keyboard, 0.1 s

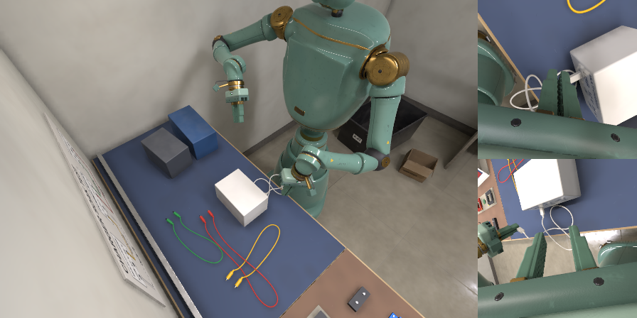R -27 711 792, 5 76 -65, -53 57 63, 30. L 152 854 526, -30 95 -3, -95 -30 -9, 3. Base. Camera 1778, -3 77 63, 100 3 0

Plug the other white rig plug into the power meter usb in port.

R> d10 s9 k1 l2 L> a17 r13 w19 e6 j3 x3
